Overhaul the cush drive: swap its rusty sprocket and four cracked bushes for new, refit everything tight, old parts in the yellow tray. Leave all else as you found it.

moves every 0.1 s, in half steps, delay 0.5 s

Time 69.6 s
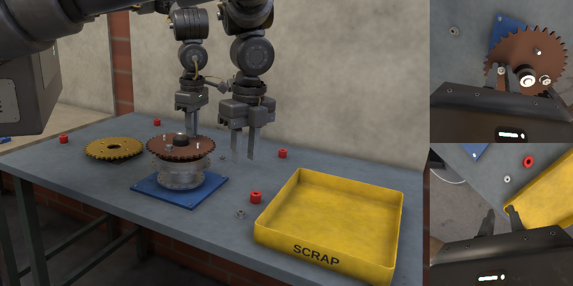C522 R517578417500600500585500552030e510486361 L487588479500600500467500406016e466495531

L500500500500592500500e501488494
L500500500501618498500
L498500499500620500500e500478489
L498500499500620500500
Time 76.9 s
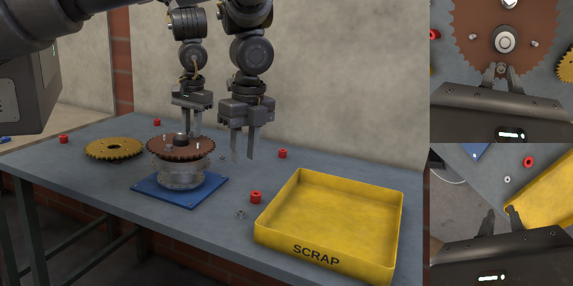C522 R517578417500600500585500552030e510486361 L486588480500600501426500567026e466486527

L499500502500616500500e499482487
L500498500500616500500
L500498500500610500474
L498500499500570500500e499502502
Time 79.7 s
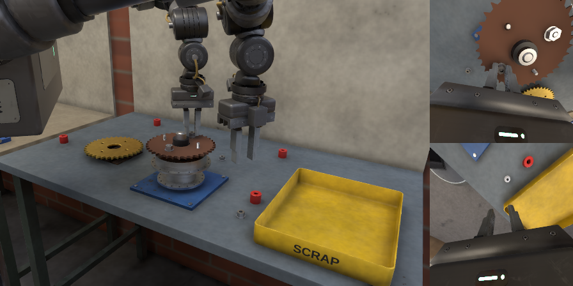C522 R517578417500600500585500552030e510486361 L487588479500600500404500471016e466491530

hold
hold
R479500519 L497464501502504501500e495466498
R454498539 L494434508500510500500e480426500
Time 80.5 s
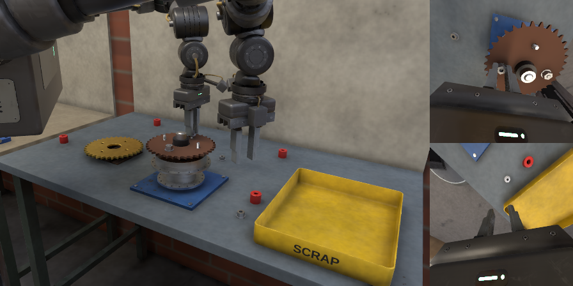C522 R517578417500600500585500552030e510486361 L487587480500600500448500415016e465494531

R406500583500502500500e475492602 L441520618499538502500e414514596
R409498578e463476604 L445540605500540500500
R419498565e462480592 L456574579502540501500e447566566
R435498554 L472604553502536501500e480588541
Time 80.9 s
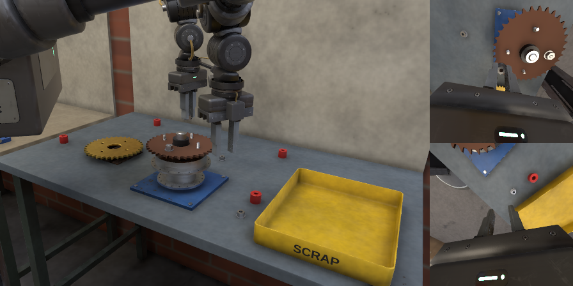C522 R505578428500600500585500552030e510486372 L482576488500600500436500423016e458482539

R454500539 L489624526502532501500e505594518
R471500526 L499628508501528498500e518592499
R484500512 L501612498501524498500e518578495
R490498507 L502588496501518498500e517562492
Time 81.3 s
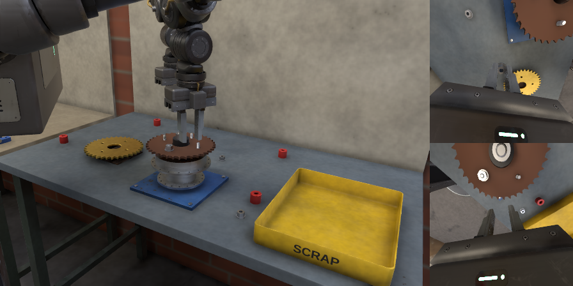C522 R485578446500600500586500551030e505484393 L470580513500600499418499443016e441484559

L499558497
L501536498
L501520498
L501512498500500500514
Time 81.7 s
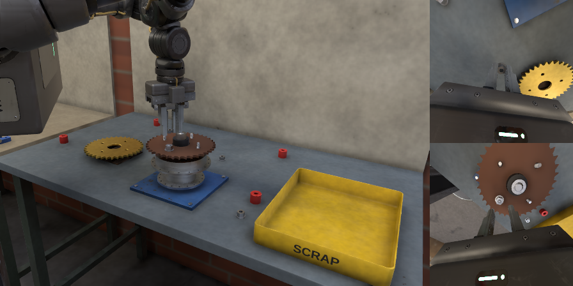C522 R475578455500600500586500551030e500483405 L467604520499600500407499464016e440503564

hold
R498500499
hold
L500500500
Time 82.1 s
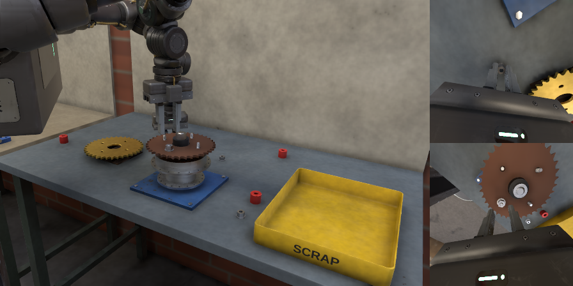C522 R473578456500600500586500551030e499483406 L466618520500600500404500472016e442513563

hold
hold
hold
R500522500 L500466500500504500500
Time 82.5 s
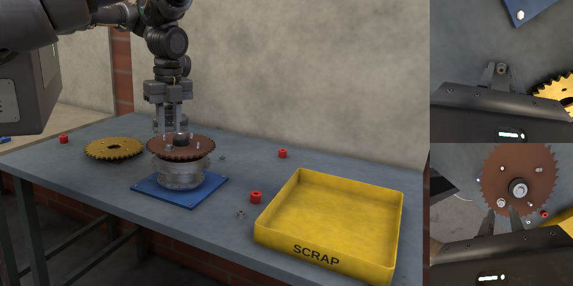C522 R473578456500600500586500551030e499483406 L467620520500600500404500472030e442514563

R501544503 L500430500500506500500
R499548502 L498398504500512500500e482424512
R500538500 L493382510500516500500e469412515
R498526499 L486374522500514500500e452408520
R498518499 L479378532500510500500e437416525
L482398531499506502500
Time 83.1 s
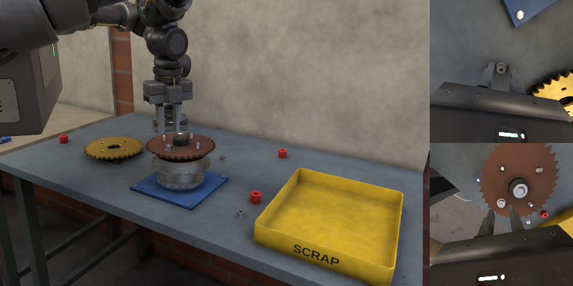C522 R473579456500600500586500551030e499484407 L466618520499600500404499473030e442513563

R500502500500500500470 L487426525499504502500
L494460515
hold
hold
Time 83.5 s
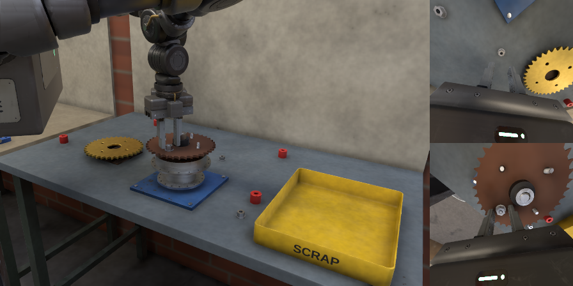C522 R474588456500600500586500551030e500491409 L465594522500600500402500482030e435496566

hold
hold
hold
hold
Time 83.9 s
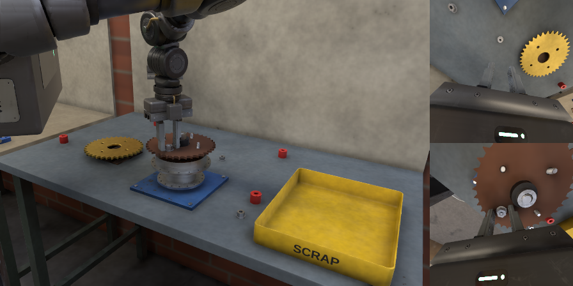C522 R473589456500600500586500551030e500492409 L462578528500600500401500485030e425486570

R500498500500452500500
R500498500500404500500
R500498500500384500500e487474510
R500498500500384500500
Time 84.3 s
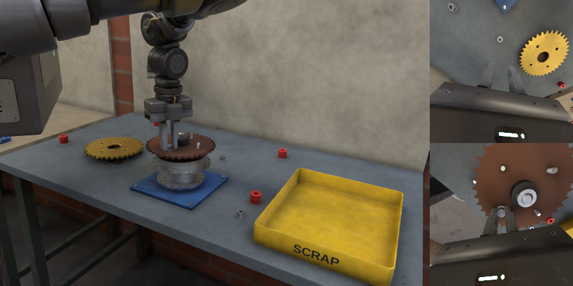C522 R473589456500600500586500551016e500492409 L462578528500600500401500485030e426486570

R500498500500382500500
R500498500500382500500
R500498500500382500500e488476508
R500498500500382500500
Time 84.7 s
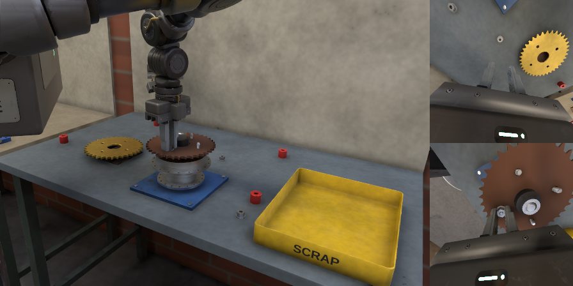C522 R473589456500600500556500583016e500490409 L463578528500600500401500485030e426486570

R500498500500382500500
R500498500500382500500e485476509
R500498500500382500500
R500498500500382500500
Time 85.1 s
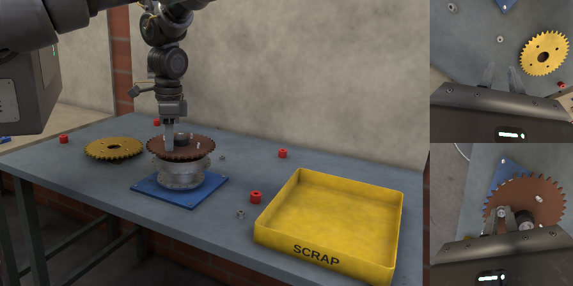C522 R473589456500600500475500597016e498486410 L463578528500600500401500485030e426486570

R500498500500382500500
R500498500500382500500e497496501
R500498500500380500500
R500498500500382500500e500500500
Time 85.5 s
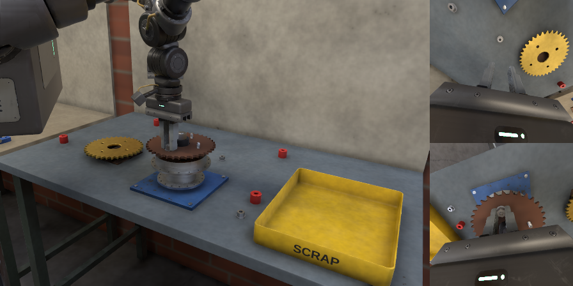C522 R473589456500600500411500545016e495481412 L463578528500600500401500485030e426486570

R500498500500382500500e501502498
R500498500499382502500
R500498500499382502500e500502500
R500500500500382500500
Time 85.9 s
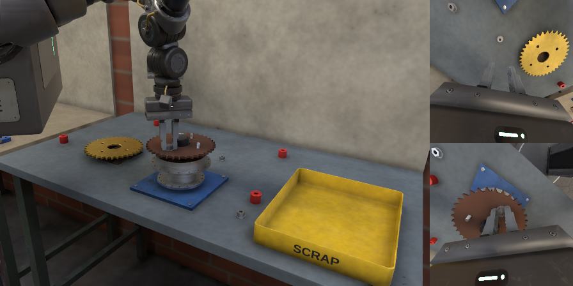C522 R473589456500600500407500463016e493478413 L463578528500600500401500485030e426486570

R500500500500382500500
R500498500500390500510
R500498500500430500500
R500500500498472499500
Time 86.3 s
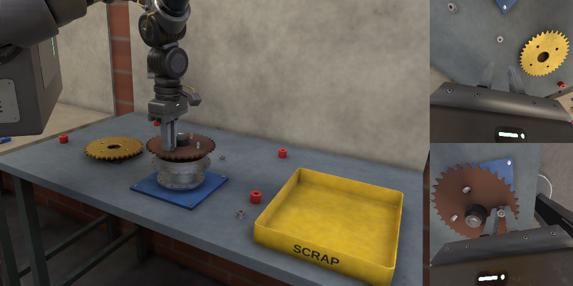C522 R473589456500600500467500406016e493478413 L463578528500600500401500485030e426486570

hold
R500500500500508500500
R500498500500550500500
R500500500500594500500
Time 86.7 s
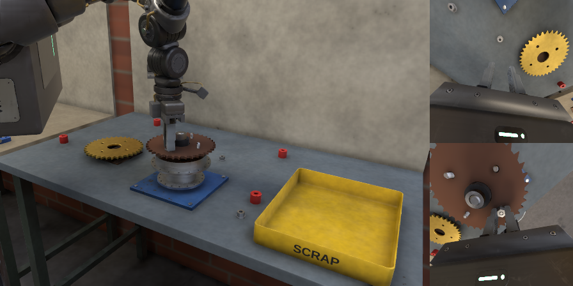C522 R473589456500600500545500411016e492476414 L462578528500600500401500485030e426486570

R500500500500616500500
R500500500501620498500
R501500498501622498500
R499500497500620500500
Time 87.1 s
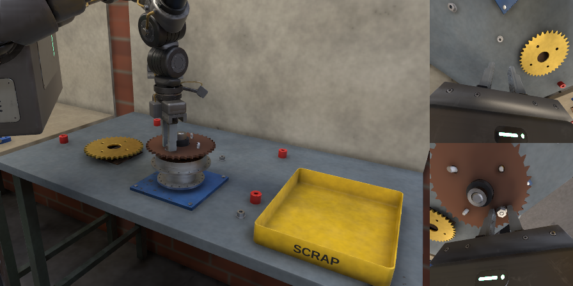C522 R473588456500600500544500410026e491476415 L462578528500600500401500485030e426486570

R498500499500620500500e512518492
R500500500500620500500
R500500500501622498500
R500500500501620498500
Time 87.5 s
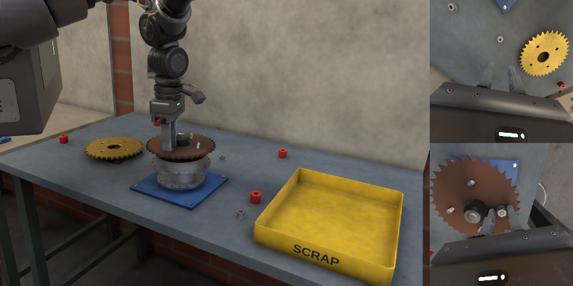C522 R474588456500600500464500407026e494480413 L463578528500600500401500485030e426486570

R500500500500620500500e509518495
R500500500500620500500
R499500497500620500500
R498500499500620500500
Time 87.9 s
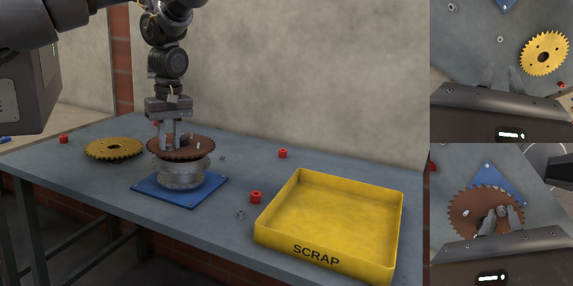C522 R474588456500600500405500468026e497485411 L463578528500600500401500485030e426486570

R500500500500622500500
R500500500500620500500e503516499
R500500500500622500500
R500498500500620500500e497496503
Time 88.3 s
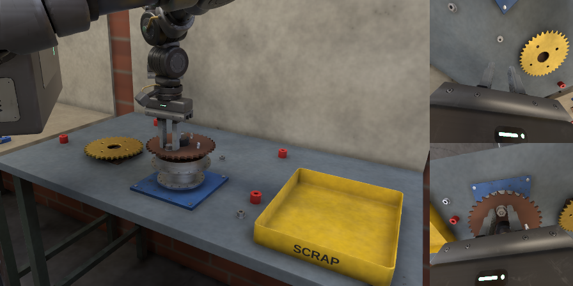C522 R473588456500600500414500551026e499489409 L463578528500600500401500485030e426486570

R500500500498620499500
R500500500498620499500e498502504
R498500499500622500500e497494503
R501500498500620500500e497492501
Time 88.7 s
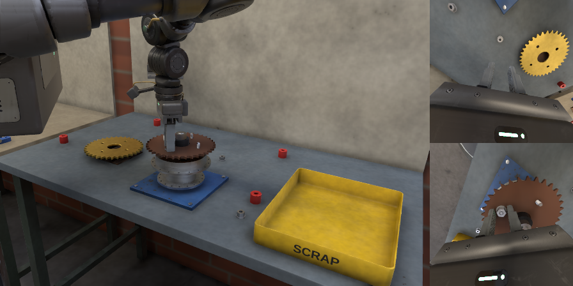C522 R473589456500600500484500599026e501494408 L463578528500600500401500485030e426486570

R500500500500620500500
R500500500500612500474e503506497
R500500500500572500500
R500500500500528500500
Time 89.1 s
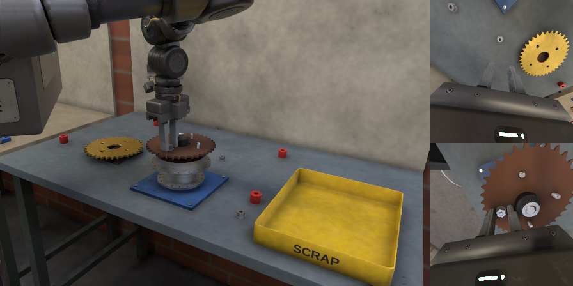C522 R473588456500600500566500576026e501494408 L462578528500600500401500485030e426486570

R498500499
hold
hold
hold
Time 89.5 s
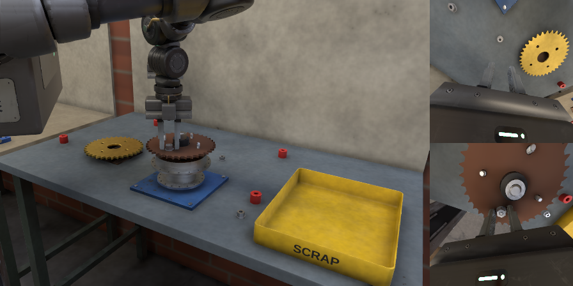C522 R474588456500600500600500504026e501494408 L463578528500600500401500485030e426486570

hold
hold
hold
R500500500500452500500
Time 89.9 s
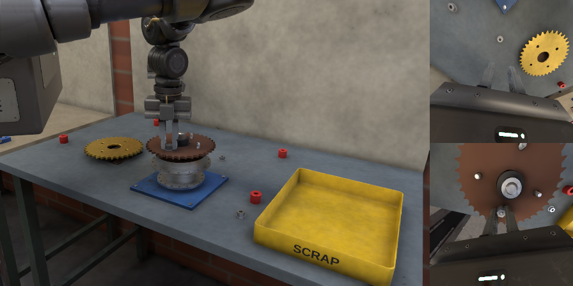C522 R473588456500600500600500499016e501494408 L463578528500600500401500485030e426486570

R500500500500404500500e490478509
R500500500500382500500
R500500500500380500500
R502500501500378500500 L500500500
R502500501500380500500e488474508
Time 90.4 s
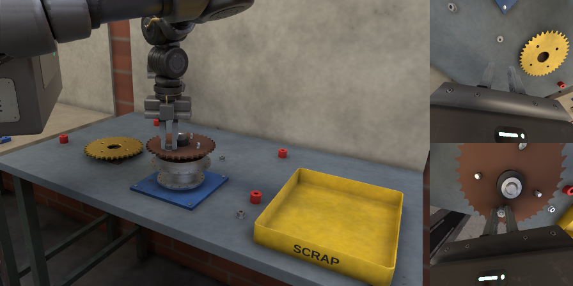C522 R473588456500600500600500499016e501494408 L463578528500600500401500485030e426486570

R502500501500380500500
R502500501500380500500
R502500501500378500500
R502500501500380500500e488476508
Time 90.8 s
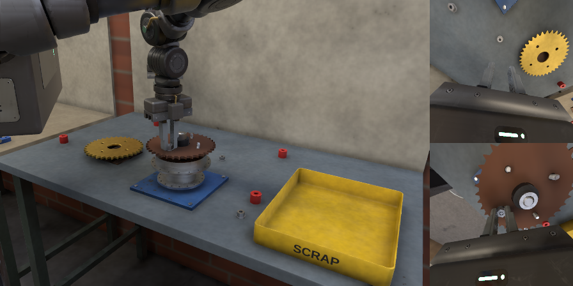C522 R473588456500600500573500568016e500490409 L462578528500600500401500485030e426486570

R502500501500380500500
R501500503500380500500
R501500503500380500500e485476509
R501500503500380500500
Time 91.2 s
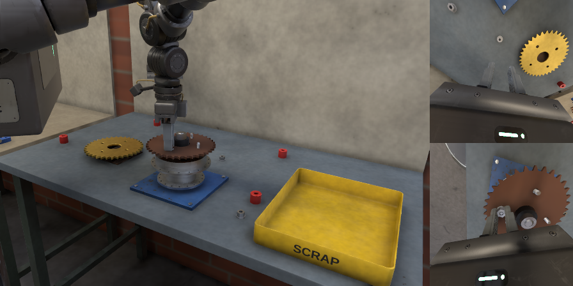C522 R473588456500600500494500600016e498486410 L462578528500600500401500485030e426486570

R501500503500380500500
R501500503500378500500e497498501
R499500502500378500500
R499500502500380500500e503502499
